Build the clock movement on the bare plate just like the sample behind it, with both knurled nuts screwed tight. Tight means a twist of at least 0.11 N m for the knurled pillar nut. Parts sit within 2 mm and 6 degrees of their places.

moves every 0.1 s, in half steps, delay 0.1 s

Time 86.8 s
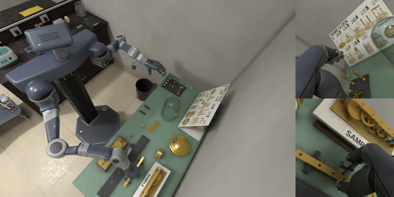C558 R500770277500600500581500441010t515532625i524556626m506557626r490540563l479539557e401702296 L535712437540591496415539535096t515512623i521394624m504394625r487393622l472396602e459703516

R498478501e504484499
R498472499m500496498r500501498l500501498
R498468501
R498478501
Rr499501499l500501499
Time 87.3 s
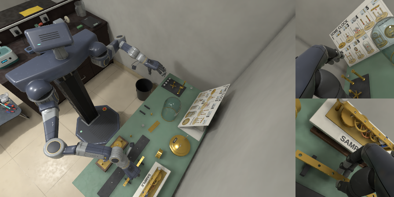C558 R500763277500600500581500441010t515531625i524556626m507556626r490541560l479540554e400697295 L535712437540591496415539535096t515512623i521394624m504394625r487393622l472396602e459703516

hold
hold
R486484508
R474466516500502500500
R461450524499502498500
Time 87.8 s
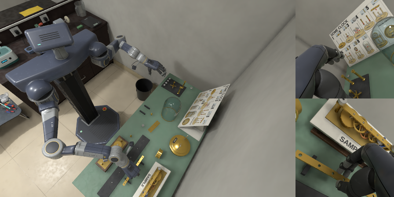C558 R499761279500600500581500441010t515531625i524556626m507556626r490541559l478541553e399697294 L535712437540591496415539535096t515512623i521394624m504394625r487393622l472396602e459703516

R452446533e454462480
R439452541499500498500
R429464548499502498500
R424478554499502498500
R421490555499500498500e440490489
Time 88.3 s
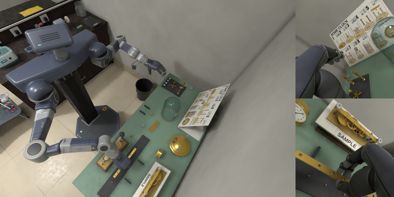C558 R484749289503600499580497440010t515531625i524556626m507556626r490541559l478541553e386689289 L535712437540591496415539535096t515512623i521394624m504394625r487393622l472396602e459703516

R422498555501500498500e443492492
R424500554501502498500e448496495
R435502547e458502498
R448502536499500498500e468502499
R466508525
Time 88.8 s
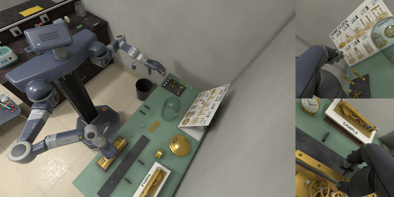C558 R465749303505600498579495439010t515531625i524556626m507556626r490541559l478541553e370688287 L534712437540591496415539535096t515512623i521394624m504394625r487393622l472396602e459703516

R478512517
R488508508
hold
hold
hold
R498502501
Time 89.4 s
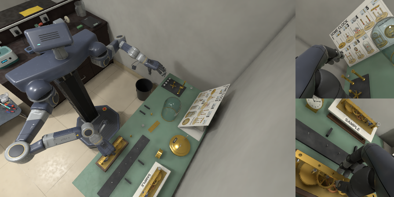C558 R461751306506600498579494439010t515531625i524556626m507556626r490541559l478541553e367689288 L535712437540591496415539535096t515512623i521394624m504394625r487393622l472396602e459703516

R498504501
R498506501
R498504501
R498504501
R498506501
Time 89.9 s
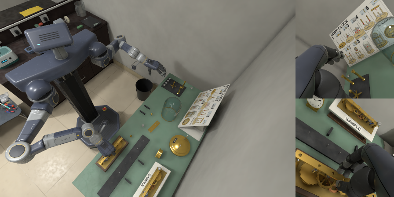C558 R461752306506600498579494439010t515531625i524556626m507556626r490541559l478541553e367690288 L535712437540591496415539535096t515512623i521394624m504394625r487393622l472396602e459703516

R498506501
R498506501
R498506501
R498506501
hold
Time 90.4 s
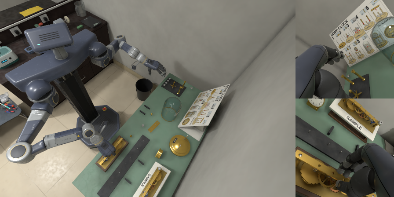C558 R461754306506600498579494439010t515531625i524556626m507556626r490541559l478541553e367691288 L535712437540591496415539535096t515512623i521394624m504394625r487393622l472396602e459703516

hold
hold
R496504501
R496510501t501506499i499497499m500497499
R498508501t500502500i500499500m500499500
Rt500499500i500501500m500501500
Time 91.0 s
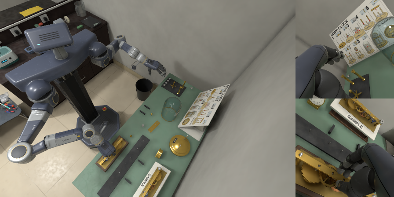C558 R461756306506600498579494439010t515531625i524556626m507557626r490541559l478541553e367693288 L535712437540591496415539535096t515512623i521394624m504394625r487393622l472396602e459703516

Rt500498500i500502500m500502500
Rt500497500i500503500m500504500
Rt500496500i500504500m500504500
Rt500493499i500512499m500510499r500500502l500500502
Rt500497499i500510499r500500504
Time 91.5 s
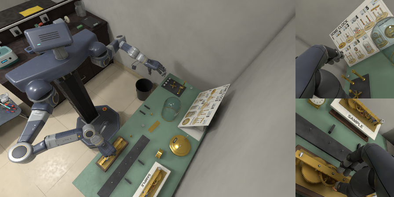C558 R461756306506600498579494439017t515527625i524559626m507561626r490541559l478541553e367693288 L535712437540591496415539535096t515512623i521394624m504394625r487393622l472396602e459703516

Ri500506499l501498503
Rt500501500r500501503l501498503
Rt500501500r500500502l501499503
Rr500500502
Rl500500502
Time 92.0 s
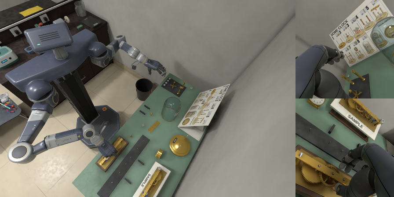C558 R461756306506600498579494439029t515525624i524568625m507569625r490541564l479539558e367693288 L535712437540591496415539535096t515512623i521394624m504394625r487393622l472396602e459703516

Rr500499501
Rr500499501
R498496501
R502478506e506484498
R510460514499498498500t500497500i500504500m500504500e516474499
R528460531498490501500e535474498
R544470549499482502500t500497500e556482500
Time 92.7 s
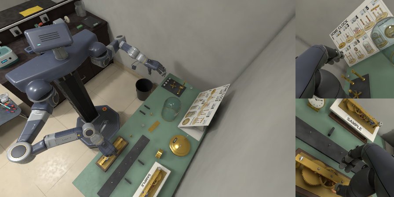C558 R462752307506600498579494440030t515524624i524569625m507570625r490540566l478539560e368690287 L535712437540591496415539535096t515512623i521394624m504394625r487393622l472396602e459703516

R559484566501476502500e575492507
R568492574501474502500e585500512
R571498577501474502500e589502517
R569498577501474502500e589502524
R569498577501474502500e584502529
